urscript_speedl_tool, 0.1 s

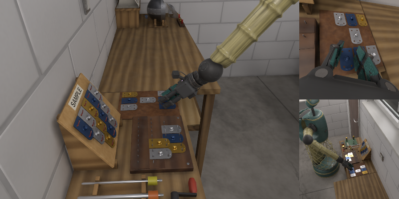R 59 533 776, -66 71 25, 36 0 93, 40. Base. Camera 571, -1 57 82, 100 2 0

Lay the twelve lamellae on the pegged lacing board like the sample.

speedl(in_tool([0.001, -0.004, 0.001, 0.00, 0.00, 0.00]), a=5)
rq_move(255)
set_base([0.000, 0.000, 0.00])
